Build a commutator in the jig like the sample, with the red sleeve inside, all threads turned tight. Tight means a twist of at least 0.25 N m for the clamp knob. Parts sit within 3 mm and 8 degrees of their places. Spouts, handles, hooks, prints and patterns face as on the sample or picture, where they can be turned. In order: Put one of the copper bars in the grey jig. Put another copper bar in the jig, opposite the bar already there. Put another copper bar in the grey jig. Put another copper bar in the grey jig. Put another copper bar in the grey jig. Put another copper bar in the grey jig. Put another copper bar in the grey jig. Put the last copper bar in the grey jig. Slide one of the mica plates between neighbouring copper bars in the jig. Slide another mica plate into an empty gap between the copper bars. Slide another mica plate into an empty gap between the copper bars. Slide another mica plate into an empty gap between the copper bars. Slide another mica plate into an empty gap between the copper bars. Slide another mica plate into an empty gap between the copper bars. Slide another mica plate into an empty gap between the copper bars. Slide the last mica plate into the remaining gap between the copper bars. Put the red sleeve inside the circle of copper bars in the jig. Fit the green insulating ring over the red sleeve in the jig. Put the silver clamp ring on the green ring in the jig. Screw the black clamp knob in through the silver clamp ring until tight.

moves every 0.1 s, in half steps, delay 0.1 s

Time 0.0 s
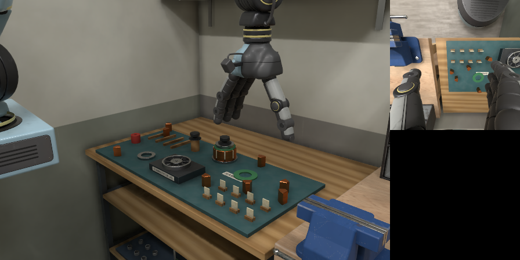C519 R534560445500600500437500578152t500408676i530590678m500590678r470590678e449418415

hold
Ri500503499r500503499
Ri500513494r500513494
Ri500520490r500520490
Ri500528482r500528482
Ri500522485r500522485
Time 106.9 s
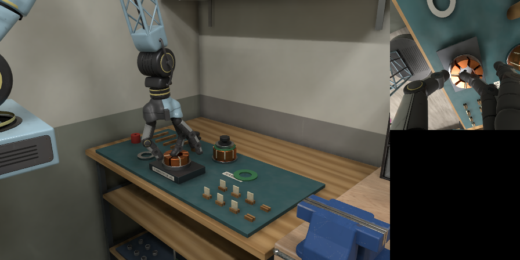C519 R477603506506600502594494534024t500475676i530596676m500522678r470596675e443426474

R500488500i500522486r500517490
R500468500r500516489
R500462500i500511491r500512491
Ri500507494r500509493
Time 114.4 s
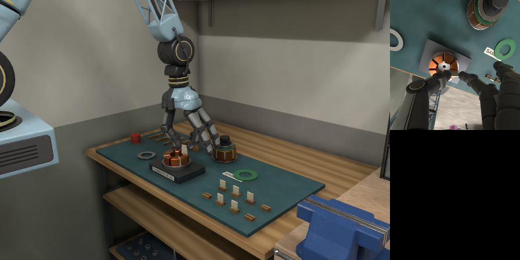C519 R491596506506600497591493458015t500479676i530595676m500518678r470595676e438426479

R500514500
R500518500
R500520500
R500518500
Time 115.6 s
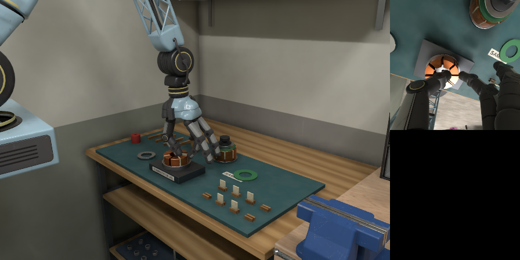C519 R491603506506600497591493458015t500480676i530595676m500518678r470595676e442430482

Rt500503499m500496499
Rt500499500m500499500
Rm500501500
Rt500499500
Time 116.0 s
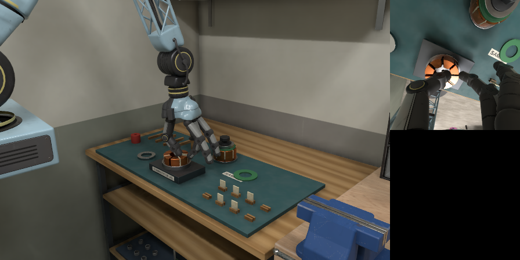C519 R490603506506600497591493458017t500479676i530595676m500519679r470595676e442430482

Rt500499500m500501500
Rt500498500m500501500
Rt500496500m500503500
Rt500497500
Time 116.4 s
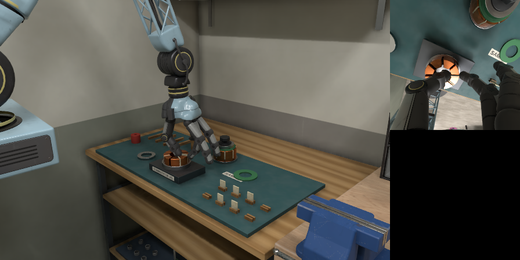C519 R490603506506600497591493458020t500477676i530595676m500520679r470595676e442430482

Ri500511494r500511494
Ri500520489r500517491
R500492500i500520488r500520488
R500476500i500515490r500516489
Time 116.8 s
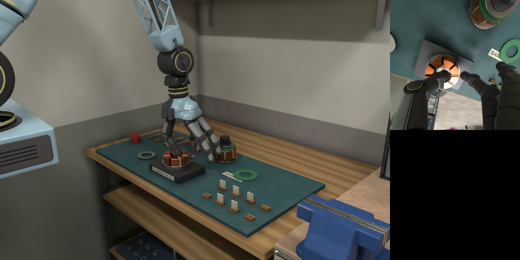C519 R490603506506600497591493458024t500475676i530604672m500522679r470603672e442430482

R500462500i500512491r500512491
R500460500i500509493r500510492
R510470492500504500500i500506495
R523484474500510500500
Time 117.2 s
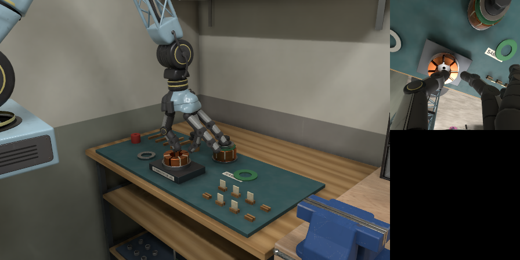C519 R491596506507600498590493458025t500475676i530622659m500523679r470623659e438425479

R541496455500518500500i500502499r500501499
R556500441500524502500
R564500433500528502500
R568500429500530500500r500502498
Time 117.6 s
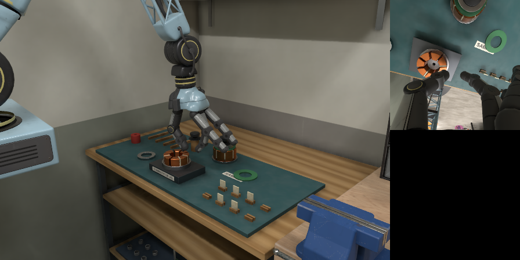C519 R499595497505600497584494446025t500475676i530625657m500523679r470623658e443426474

R567510427500530500500
R564530429500528500500e561528479
R558546438500526500500
R546552452500520500500
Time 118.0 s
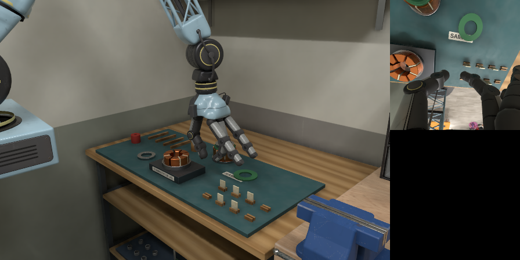C519 R511597484504600496573494432025t500475676i530625657m500523679r470623659e451429471

R528540473500512500500
R510520488
hold
hold
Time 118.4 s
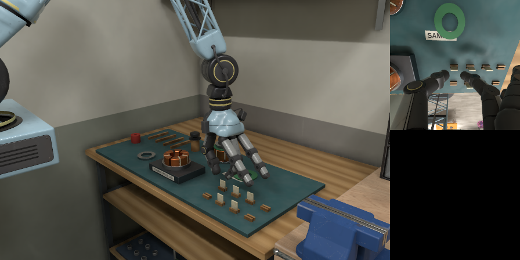C519 R518605477503600496566495425025t500475676i530625657m500523679r470623659e460435470

hold
hold
hold
hold
hold
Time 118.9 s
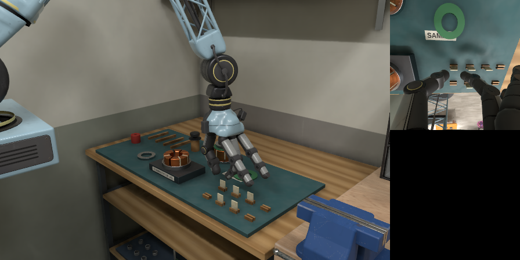C519 R518605477503600496566494425025t500475676i530625657m500523679r470623659e460435470

hold
R500510502
R502520502500498500500
R502528502500496500500
R502528502
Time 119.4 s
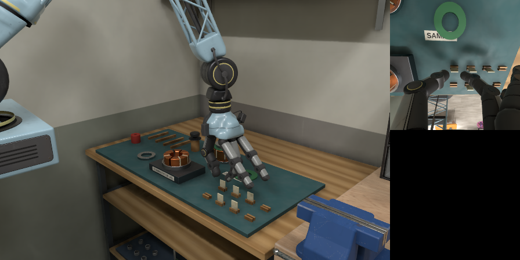C519 R518608478504600496567494426025t500475676i530625657m500523679r470623659e462437471

R500522500
R500514500
hold
hold
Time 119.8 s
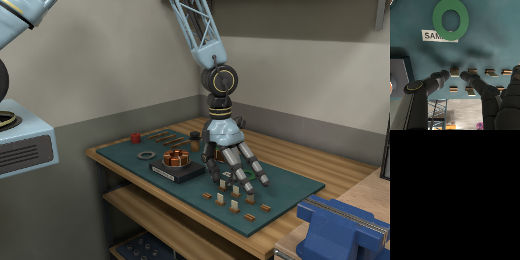C519 R518612478504600496567494426025t500475676i530625657m500523679r470623659e465439472

R500500500
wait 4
Rt500504500m500495500r500502498
Rt500505500m500494500
Rt500505500m500494500
Rt500505500m500494500
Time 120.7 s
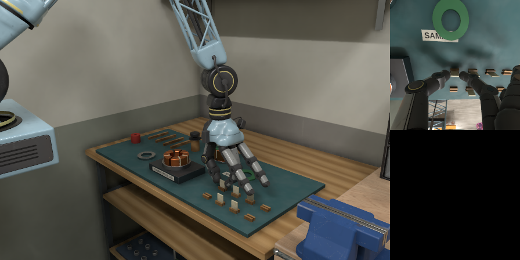C519 R518612478504600496567494426017t500478676i530625657m500519679r470622659e465439472

Rt500502499m500496498r500502498
Rt500504498i500495504m500491496r500499500
Rt500505497i500493506m500490495r500494505
Rt500507497i500493506m500490496r500492506
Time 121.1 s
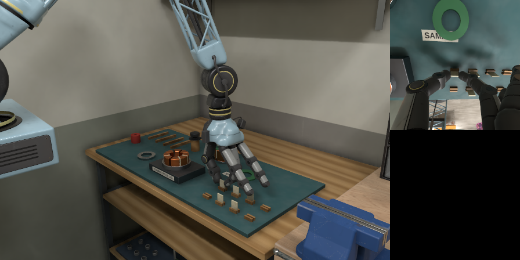C519 R518612478504600496567494426015t500478676i530621660m500517678r470618663e465439472

R500490500t500507498i500492506r500493505
R500474500i500492506m500491497r500495503
R490452508500498500500i500492506r500499501
R471436523500492500500t500506498i500492505r500501499
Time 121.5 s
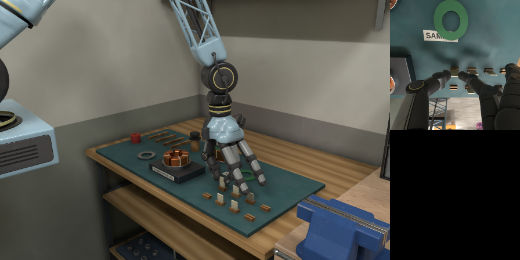C519 R518608478504600496567494426015t500479676i530613666m500517678r470606672e463438471

R449428543500486500500i500492505
R432424558500480500500i500492505
R425434565500478500500i500492505
R420450566500478500500
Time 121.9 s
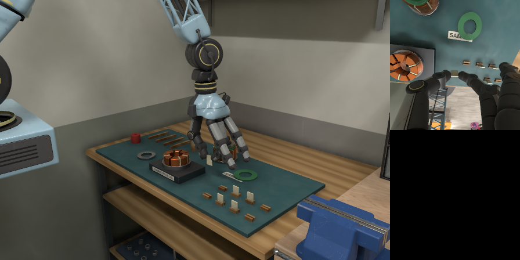C519 R505592489505600497576494435015t500479676i530603673m500517678r470603673e444425471

R420470566500478502500
R420486568500478502500
R420498566500478502500
R420500568500478500500
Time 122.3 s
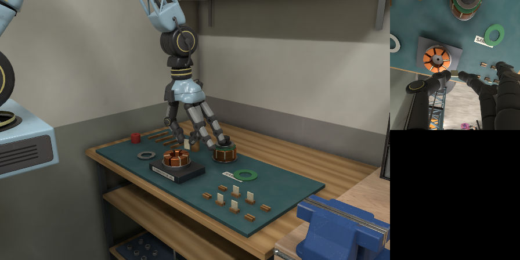C519 R491588500505600497584494446015t500479676i530599675m500517678r470603674e435421473

R430510560500480500500
R445528545500484500500
R469536527500490502500
R488522512
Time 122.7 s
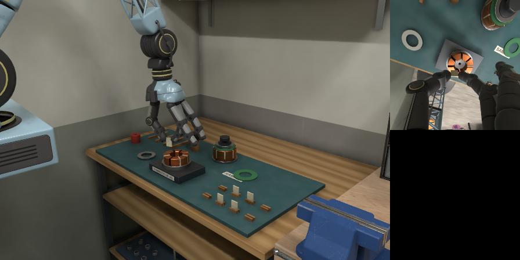C519 R477593512506600497591494458015t500479676i530599675m500517678r470603674e429422481

hold
hold
hold
hold
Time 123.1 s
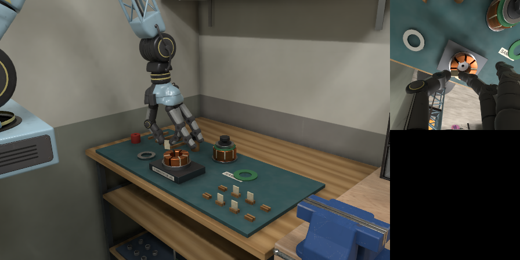C519 R477593512505600497591494458015t500479676i530599675m500517678r470603674e429423481

hold
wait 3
R500504500
R500508500500498500500
R500510500500498502500
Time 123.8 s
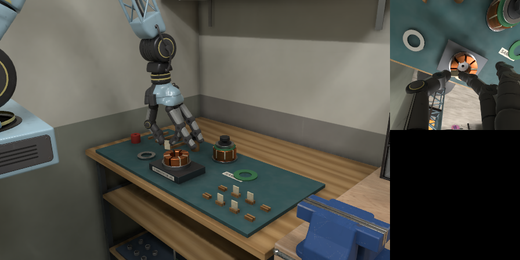C519 R477594512505600497591494459015t500479676i530599675m500517678r470603674e430423481

R500510500500498502500
R502512500
R502514500
R500516500
